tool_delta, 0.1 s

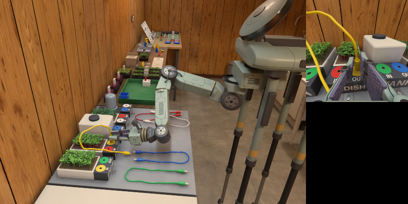R -181 669 941, -97 19 17, 18 1 98, 14. Base. Camera 751, 1 45 89, 100 -2 0

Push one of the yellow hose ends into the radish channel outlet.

R486500505500496501486 B500500500
